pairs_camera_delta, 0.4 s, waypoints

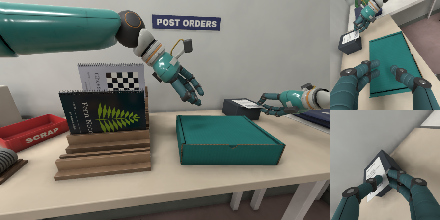R 407 -19 529, -18 7 98, 73 68 8, 11, tips 0 -14 145, 12 14 146, -12 14 147. L 89 -37 361, 73 62 30, -19 60 -78, 21, tips 0 20 146, 12 -19 146, -12 -18 146. Base. Camera 1053, 0 -93 -36

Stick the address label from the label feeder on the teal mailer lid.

R: position x=+1 y=+0 z=+1 rotation rx=-0.1 ry=+0.1 rz=-0.1 grip=-9 thumb thumb_x=+0 thumb_y=+4 thumb_z=+0 index index_x=+0 index_y=-5 index_z=+0 middle middle_x=+0 middle_y=-5 middle_z=+0 | L: position x=+0 y=+0 z=+0 grip=+1 thumb thumb_x=+0 thumb_y=+0 thumb_z=+0 index index_x=+0 index_y=+0 index_z=+0 middle middle_x=+0 middle_y=+0 middle_z=+0
